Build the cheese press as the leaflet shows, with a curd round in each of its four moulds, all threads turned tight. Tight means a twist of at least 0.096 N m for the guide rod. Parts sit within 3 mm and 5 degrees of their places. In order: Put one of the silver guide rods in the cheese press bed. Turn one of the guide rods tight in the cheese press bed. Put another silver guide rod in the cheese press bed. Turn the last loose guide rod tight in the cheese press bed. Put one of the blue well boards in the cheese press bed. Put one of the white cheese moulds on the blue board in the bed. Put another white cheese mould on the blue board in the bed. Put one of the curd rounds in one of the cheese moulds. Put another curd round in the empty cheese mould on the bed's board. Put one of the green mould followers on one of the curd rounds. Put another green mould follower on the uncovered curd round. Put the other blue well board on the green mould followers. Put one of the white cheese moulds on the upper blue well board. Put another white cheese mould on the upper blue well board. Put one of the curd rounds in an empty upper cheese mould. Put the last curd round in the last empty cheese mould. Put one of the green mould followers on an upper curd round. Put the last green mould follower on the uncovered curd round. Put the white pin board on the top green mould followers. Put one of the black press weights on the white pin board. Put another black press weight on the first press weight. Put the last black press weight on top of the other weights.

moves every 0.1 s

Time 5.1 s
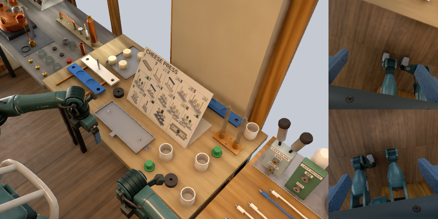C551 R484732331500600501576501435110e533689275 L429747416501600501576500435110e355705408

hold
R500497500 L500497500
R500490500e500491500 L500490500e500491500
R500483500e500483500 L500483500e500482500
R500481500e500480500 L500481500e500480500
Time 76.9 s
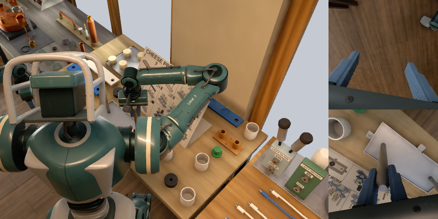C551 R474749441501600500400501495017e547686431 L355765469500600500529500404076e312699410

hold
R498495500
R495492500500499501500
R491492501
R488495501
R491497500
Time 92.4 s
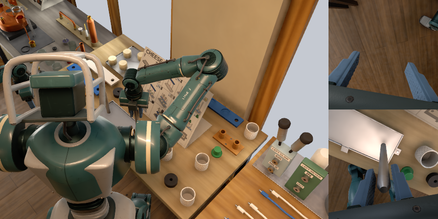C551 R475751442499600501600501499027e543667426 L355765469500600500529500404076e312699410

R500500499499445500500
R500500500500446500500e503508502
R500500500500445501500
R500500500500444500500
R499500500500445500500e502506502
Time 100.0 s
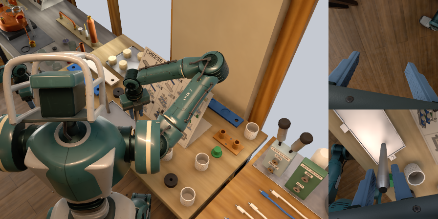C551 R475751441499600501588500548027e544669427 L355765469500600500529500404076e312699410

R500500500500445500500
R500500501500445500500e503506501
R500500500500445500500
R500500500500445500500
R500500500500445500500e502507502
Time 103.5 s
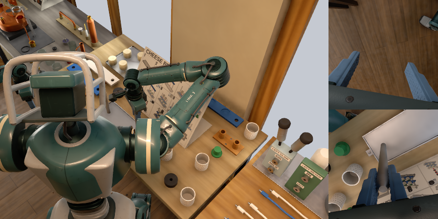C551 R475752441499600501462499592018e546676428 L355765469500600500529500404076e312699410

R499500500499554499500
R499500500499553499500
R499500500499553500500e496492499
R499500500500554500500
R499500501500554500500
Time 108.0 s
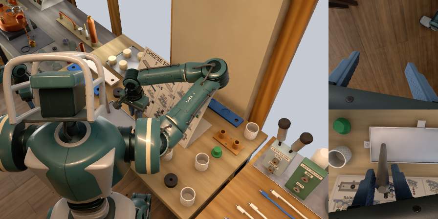C551 R475752441500600500410500543027e546678429 L355766469500600500529500404076e312699410

R500500500500448500500
R500500500500448500500e502503501
R500500500500448501500
R500500500500448501500
R500500500500452500500e501504501
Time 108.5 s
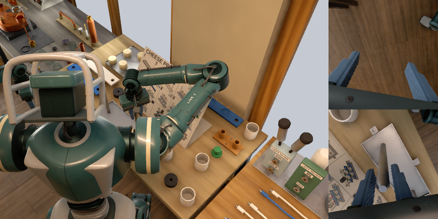C551 R475752441500600500414500449027e547682430 L355765469500600500529500404076e312699410

R500500500500470500500
R500500500500489500500
hold
hold
R500500500500522500473
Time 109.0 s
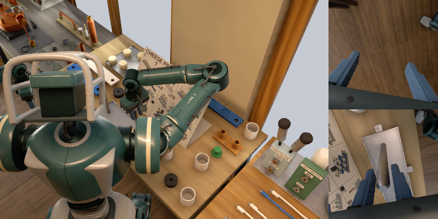C551 R475752441500600500422500437025e547682430 L355765469500600500529500404076e312699410

R500500500500544500500e499495499
R500500500500551500500
R500500500500551500500
R500500500500552500500e497495499
R500500500500552499500
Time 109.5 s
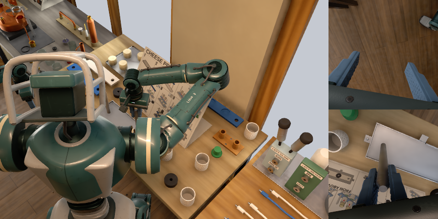C551 R475752441499600500404499528017e547680429 L355765469500600500529500404076e312699410

R499500500500551499500
R499500500500551499500e498493500
R499500500500551499500
R499500500500551499500
R499500500500552499500e497493500
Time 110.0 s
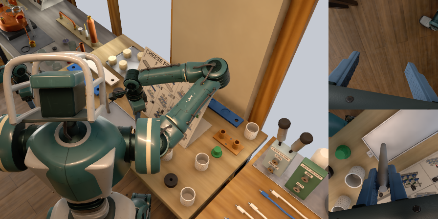C551 R475752441499600501469499595017e547677428 L355765469500600500529500404076e312699410

R499500500499552499500
R499500500499551499500e496492500
R499500500499551499500
R499500500499551499500
R499500501499552500500e495494500
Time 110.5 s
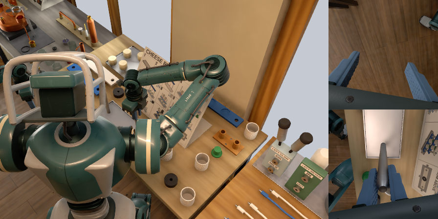C551 R475752441499600501560500580017e545674428 L355765469500600500529500404076e312699410

R499500501500552500500
R499500501500548500500
R500500500500531500500e498495499
hold
R500500499499503500500
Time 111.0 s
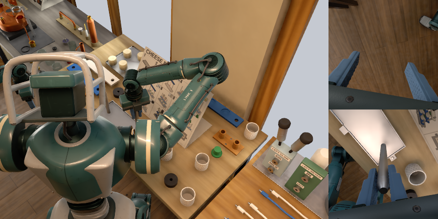C551 R474752442499600501593500536018e544671428 L355765469500600500529500404076e312699410

R500500499499501500500
hold
R500500499500500500515 L500498500
L500490500
L500479500
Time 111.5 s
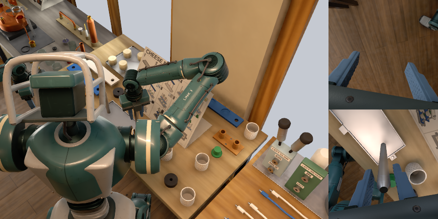C551 R474752441500600501594500535033e544671428 L355763469500600500529500404076e312699409

L500468500
L500462500
L500465500
R500498500 L500473500
R500488500 L500485500
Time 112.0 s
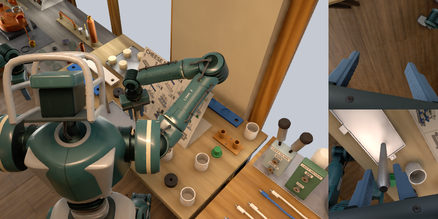C551 R475751441500600501594500535033e544671428 L355746469500600500529500404076e312695409

R500477501
R500470501
R498468500
R493476498e495486495
R485487495
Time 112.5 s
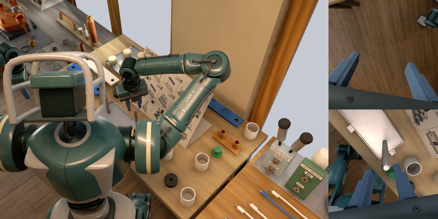C551 R472737441499600501594500535033e545665423 L355745469500600500529500404076e312695409

R473499491
R463508488
R457514487
R457517487e451494523
R463516488e456496518
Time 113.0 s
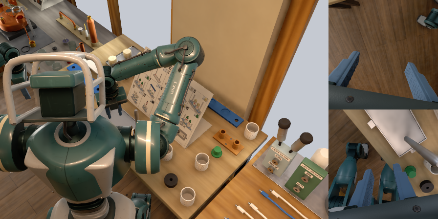C551 R452743434500600501594500535033e524660434 L355745469500600500529500404076e312695409

R473512491e467499512
R485507495
hold
hold
hold
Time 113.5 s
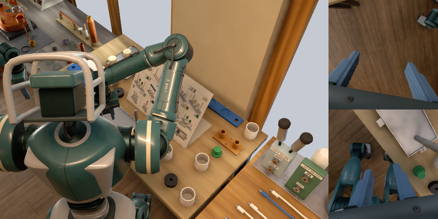C551 R446745432499600501594500535033e515660438 L355745469500600500529500404076e312695409

R500501500
R500505500e499505500 L500504500e500502500
R500512500e499512500 L500512500e500510500
R500519500e499518500 L500519500e500517500
R500524500e498522502 L500525500e500521500
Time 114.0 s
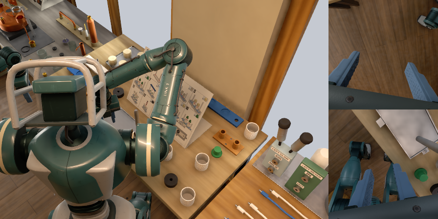C551 R446752432499600501594500535033e515665438 L355752469500600500529500404076e312699409

R500522500e499521501 L500522500e500520500
R500520500e499520500 L500520500e500520500
R500519500e500519500 L500519500e500520500
R500519500e499519500 L500520500e500519500
R500519500e500519500 L500519500e500518500
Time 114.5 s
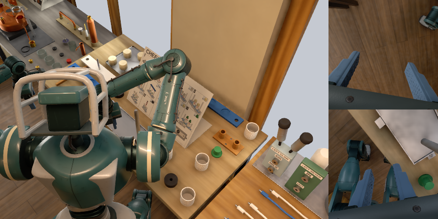C551 R446763432499600501594500535033e514676438 L355763469500600500529500404076e312710409

R500518500e500519500 L500518500e500519500
R500516500e500518499 L500516500e500518500
R500510500e502515497 L500511500e500515500
hold
hold
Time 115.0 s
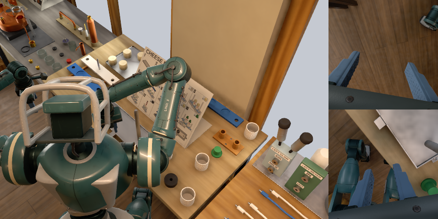C551 R446768432499600501594500535033e515684437 L355769469500600500529500404076e312718409

hold
hold
R500501500
R502498504500502500540
R506492513500506500540
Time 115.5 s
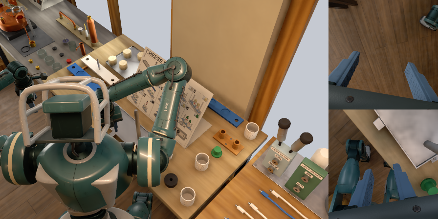C551 R447768434499600501594500533037e516684437 L355769469500600500529500404076e312718409

R512485523500511500540
R519481531500515499535
R523478534500518499500
R526478533500519500500e523497486
R529479531500519500500e523497485
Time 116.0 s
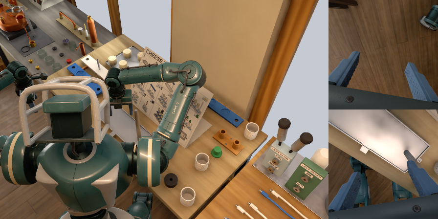C551 R459756450500600500600500502076e528683432 L355769469500600500529500404076e312718409

R531479529500518500500e521498486
R532479527500519499500
R534479526500519499500
R535480524500518500500
R537479523500519500500
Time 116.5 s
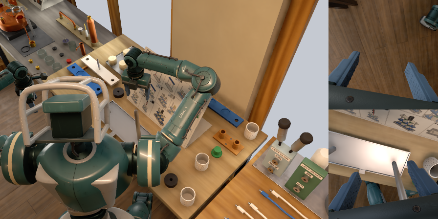C551 R477745465499600500595501467076e539683424 L355769469500600500529500404076e312717409

R538478522500519499500e513498486
R539478521500519499500e510497487
R539479521501519499500e510499488
R540480520501519499500e509500490
R540481518500518499500e507500492
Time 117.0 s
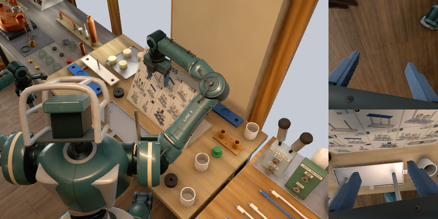C551 R499733476500600500577500436076e545683418 L355769469500600500529500404076e312718409

R540483517500518499500e506500494
R540486517500519500500e504501496
R539488516500519500500
R539491515500518499500
R538495514500518499500
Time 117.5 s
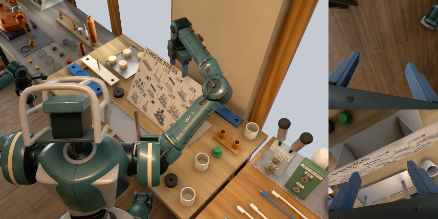C551 R521726485499600500550500413076e547684416 L355769469500600500529500404076e312718409

R537500513500519499500
R536504512501519499500
R533506511501518499500
R530509509500517500500
R529513507500516500500
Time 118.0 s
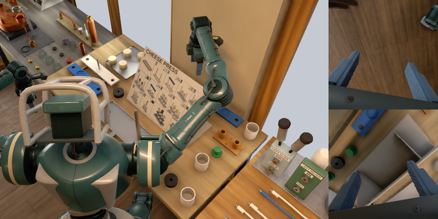C551 R539729490499600500517500401076e549688417 L355769469500600500529500404076e312718409

R529517506500517499500
R528521504500518499500e510518502
R527526503501519500500
R526530501501519500500
R524533499500518499500e511520497
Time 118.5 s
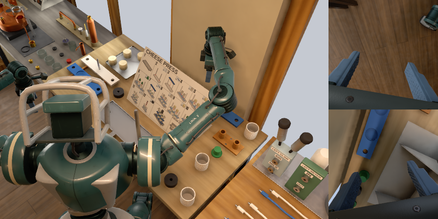C551 R554743492499600500482500402076e554696418 L355769469500600500529500404076e312718409

R523537497500518499500
R522540496500519500500
R521542495500519500500e512523494
R520544494501519500500e512523495
R519545494501518500500
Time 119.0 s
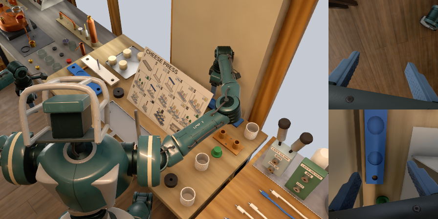C551 R566766490499600500448500414076e560708415 L355769469500600500529500404076e312718409

R519544494500518500500 L500500500
R517540495500517500500
R515534496500514500500
R510523498500509500500
R505510499501504499500
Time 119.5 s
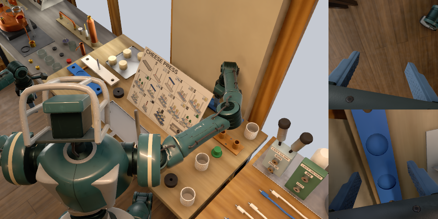C551 R574784488499600500429499430076e562716415 L355769469500600500529500404076e312718409

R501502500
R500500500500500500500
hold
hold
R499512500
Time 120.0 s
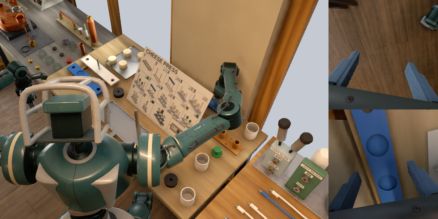C551 R574784488500600500429500430076e562716414 L355769469500600500529500404076e312718409

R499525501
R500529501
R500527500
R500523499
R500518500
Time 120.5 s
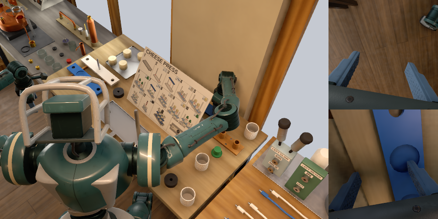C551 R574797488499600500429500430076e561722417 L355769469500600500529500404076e312718409

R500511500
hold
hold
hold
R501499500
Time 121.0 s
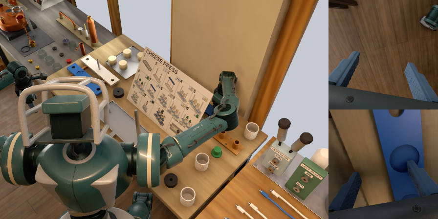C551 R573797488498600499429498430076e561722417 L355769469500600500529500404076e312718409

R501486499
R503470495
R504460488
R508458482
R510456478
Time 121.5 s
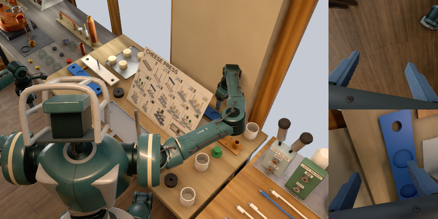C551 R576780482500600500429500430076e566717409 L355769469500600500529500404076e312718409

R510453476
R511451475e508489475
R512451474
R512451474
R512451475
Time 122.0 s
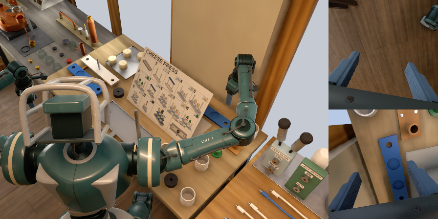C551 R582753468500600501429500430076e570713395 L355769469500600500529500404076e312718409

R511452475
R509451476
R508452478e499488495
R506458482e497479494
R505467486e495474493
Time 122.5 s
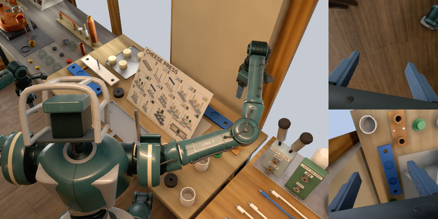C551 R587729456499600501429500430076e570707390 L355769469500600500529500404076e312717409

R503481492e496483495
hold
hold
R500501500
B500500499
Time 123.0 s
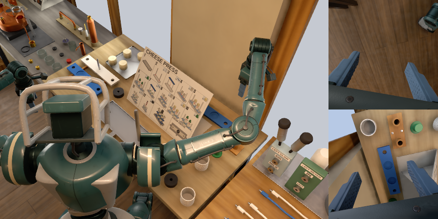C551 R587725454499600500429500430076e569703389 L355769469500600500529500404076e312718409

B504504490
B511510473
B519516456
B524519445
B525520441
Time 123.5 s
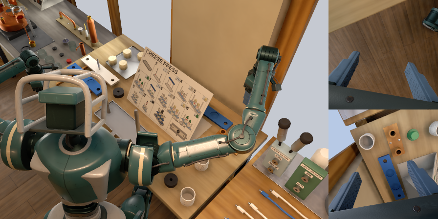C551 R592725441500600500420500441076e566703381 L364769489500600500515500401076e313718431

B523520443
B519516453
B513510470
hold
hold
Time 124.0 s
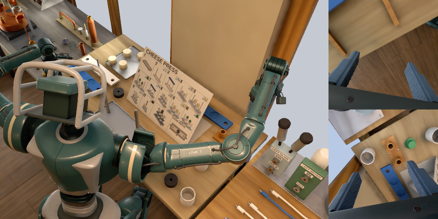C551 R595726430499600500413500451076e560703371 L375769505500600500503500400076e317718458

hold
hold
hold
hold
L501500501500501500500
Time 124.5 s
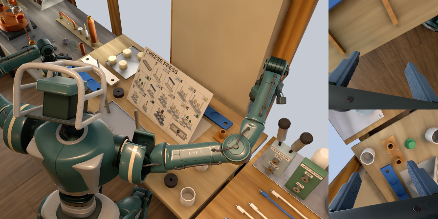C551 R595726430500600500413500451076e561703371 L374769504500600500503500400076e317718457

L504502505500504500500
L509504511500508500500
L514506517500512500500
L517508522500516500500
L518509524500518500500
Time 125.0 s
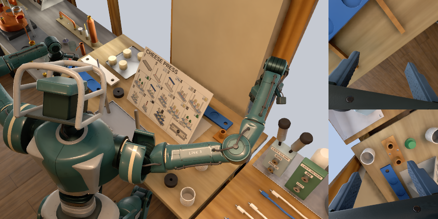C551 R594726430500600500413500451076e561703371 L381772513500600500482500402076e323717463

L519508523500518500500
L519508523500518500500
L519508524501518499500
L519508524501517499500e523500515
L519508524501517500500e527498516
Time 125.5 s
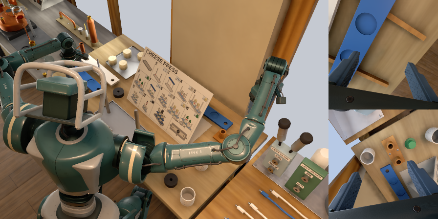C551 R594725430500600500413500451076e561703371 L391776526500600500450500413076e336718473

L519508524500518500500e528502515
L518508523500517500500
L515507519501514500500
L512505515501511500500
L506503508501506500500
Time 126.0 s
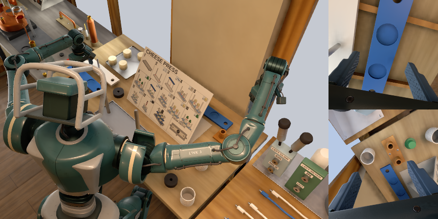C551 R594726430500600500413500451076e561703371 L400780536500600500429499430076e350720480

L502501502
hold
L500499500500500500500
hold
L500502500
L499515499
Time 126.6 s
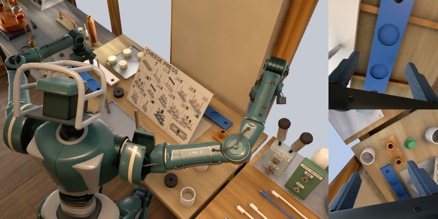C551 R594726430500600500413500451076e561703371 L400780536500600500429500430076e350721480

L497529498
L497532498
L499527499
L500521500e500506499
L500516500
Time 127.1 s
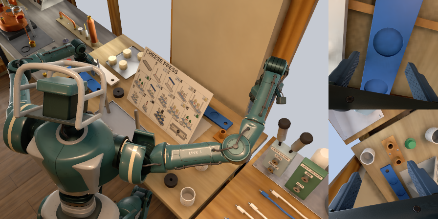C551 R594726430500600500413500451076e561703371 L399795535499600500429500430076e350727480

L500508500
hold
hold
hold
L500500500500500499460
